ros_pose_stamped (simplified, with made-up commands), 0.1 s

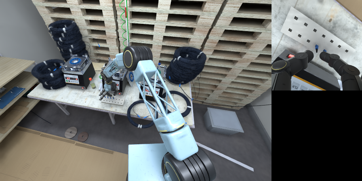R 729 415 98, -1 -1 -100, -29 96 0, 13, tips 0 -19 176, 30 125 157, 0 17 178, -30 122 159. Base. Head -2 50. Camera 18 201 989, 65 -2 -76, -4 -100 0
pose: {position: {x: 0.7289, y: 0.4155, z: 0.0975}, orientation: {x: 0.146, y: -0.989, z: 0.002, w: 0.005}}
gripper: {position: 0.0130}
thumb: {thumb_x: 0.0000, thumb_y: -0.0195, thumb_z: 0.1757}
index: {index_x: 0.0303, index_y: 0.1247, index_z: 0.1569}
middle: {middle_x: 0.0000, middle_y: 0.0168, middle_z: 0.1777}
ring: {ring_x: -0.0303, ring_y: 0.1221, ring_z: 0.1594}
base: {forward: 0.0000, left: 0.0000, turn_left: 0.000}
head: {pan: -0.037, tilt: 0.865}

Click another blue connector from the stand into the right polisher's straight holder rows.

pose: {position: {x: 0.7295, y: 0.4162, z: 0.0963}, orientation: {x: 0.146, y: -0.989, z: 0.000, w: 0.002}}
gripper: {position: 0.0132}
thumb: {thumb_x: 0.0000, thumb_y: -0.0195, thumb_z: 0.1759}
index: {index_x: 0.0303, index_y: 0.1246, index_z: 0.1569}
middle: {middle_x: 0.0000, middle_y: 0.0169, middle_z: 0.1779}
ring: {ring_x: -0.0303, ring_y: 0.1251, ring_z: 0.1564}
base: {forward: 0.0001, left: 0.0000, turn_left: 0.000}
